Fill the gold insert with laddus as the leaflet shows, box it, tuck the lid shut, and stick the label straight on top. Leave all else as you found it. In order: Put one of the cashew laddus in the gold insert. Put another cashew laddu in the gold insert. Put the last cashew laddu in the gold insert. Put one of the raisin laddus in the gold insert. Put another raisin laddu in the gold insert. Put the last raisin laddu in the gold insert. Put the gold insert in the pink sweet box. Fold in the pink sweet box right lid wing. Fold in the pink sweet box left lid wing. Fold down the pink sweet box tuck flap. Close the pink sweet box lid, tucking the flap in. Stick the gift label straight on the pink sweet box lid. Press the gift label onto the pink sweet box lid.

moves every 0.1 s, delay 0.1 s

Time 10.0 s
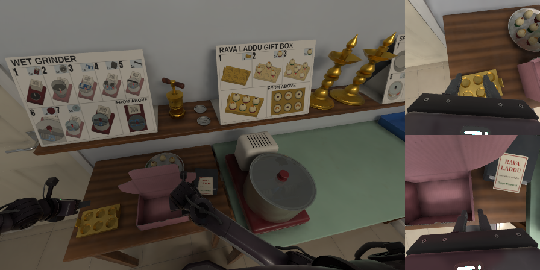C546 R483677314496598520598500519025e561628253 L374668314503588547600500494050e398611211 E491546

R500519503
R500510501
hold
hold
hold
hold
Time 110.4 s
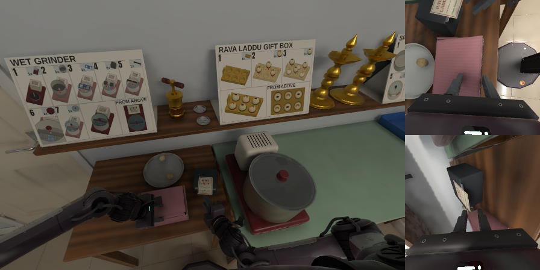C546 R502680321461545580497586450024e595612269 L456678306535592519517513402046e380590243 E491546

L501510497489500498500
hold
hold
R501500506
R501502513
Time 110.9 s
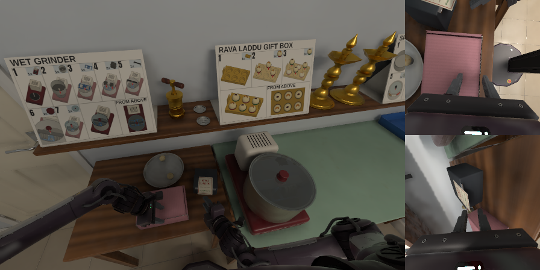C546 R502680321460545580497586450024e595612269 L457681306537593507518500402046e384592249 E491546

R501503517500499500500
R500503516
R501502515
R501501514
R501501508
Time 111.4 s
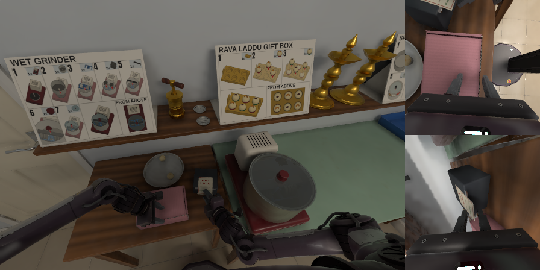C546 R503682331460545580498586450024e594611271 L457681306537593507518500402046e384592249 E491546

R501500502
hold
hold
R500499499501500500476 L500496499500500500460
L500492499500500500460
L501490499500500500460
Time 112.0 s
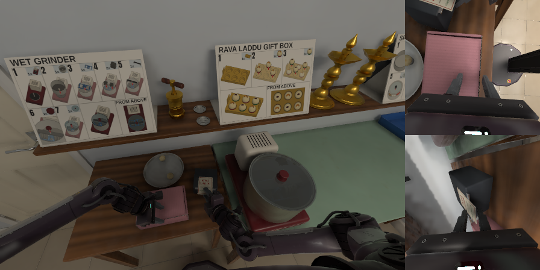C546 R503682332460545580498587450024e594611272 L456680306537593507518500402046e384592249 E491546

L501490499
L500490500500500500467
L498491501
R501501499 L496491503499500499500
R501500497e503496504 L493492506
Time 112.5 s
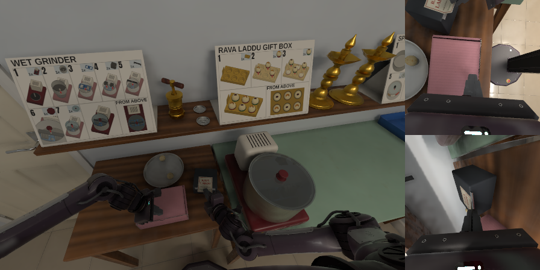C546 R502680334460543581497588452000e594610273 L456675307537593507518500402000e382590250 E491546

R501486497 L491494508499500498500
R500471497 L491495508
R496465495499499500500 L490495507500499498500
R490466494 L490496507500499497500
R473478489500496500500e491503508 L489497509499500497500
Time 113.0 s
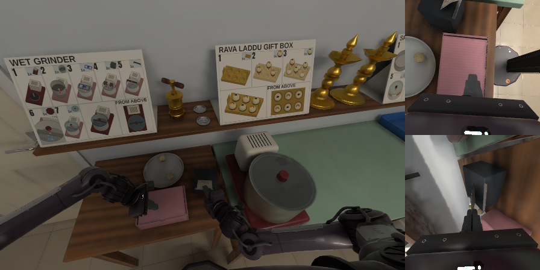C546 R501668332459545580498587450000e598607273 L450672311541591506519498402000e381588249 E491546

R456491484500493500500e478512509 L489497510499500498500
R449499482500492500500e470517506 L489497510499499498500
R449503480500493500500e467518504 L489497508499499498500
R449503478500493500500e465517503 L489497508499500498500
R450503478500492500500e465515502 L490496508499500498500
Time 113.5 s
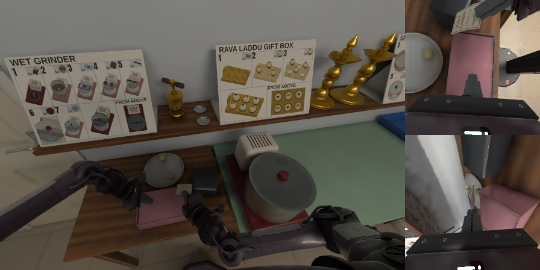C546 R477665322450545574504587450000e587613276 L444671316545589504519495402000e381587250 E491546

R450503479500492500500e464513501 L490496509499499498500
R454503481500493501500e465510500 L491497508
R472501488 L495498505500500499500
R492500496
hold
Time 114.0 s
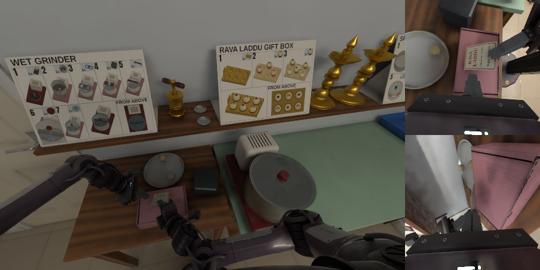C546 R455667314442545568509587451000e570619276 L440670320547588503520493402000e382586252 E491546

R503499499500499500500
hold
hold
R500507500
R500514500
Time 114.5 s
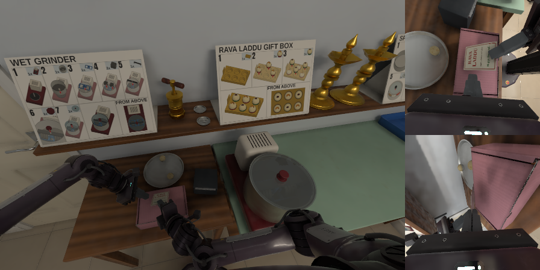C546 R455667314442545568510587451000e570619276 L440670320547588503519493402000e382586252 E491546

R501516497
R502515494 L503499500
R503515492e495503497 L512502502
R503514492e495502498 L522506504
R502508496 L527508505
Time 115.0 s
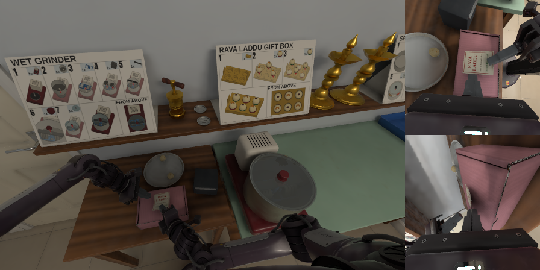C546 R455676312442545568510587451000e568621274 L443671321547588503519493402000e383587253 E491546

L527508505
L520509504
R501499499 L512510501
L506511500
L502511500
